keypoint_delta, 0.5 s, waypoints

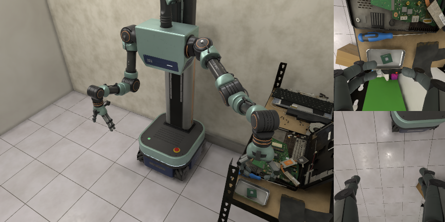R -414 977 1146, 0 100 0, 86 0 -51, 126, tips 0 -75 146, 12 74 147, -12 74 147. L 311 750 567, 3 98 -20, 86 -13 -50, 47, tips 0 33 130, 12 -32 131, -12 -32 130. Camera 1537, -2 61 79, 100 2 0

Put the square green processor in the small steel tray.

R500500500500500500500500500 L502480504497500504504499499t500500500i500500500m500500500
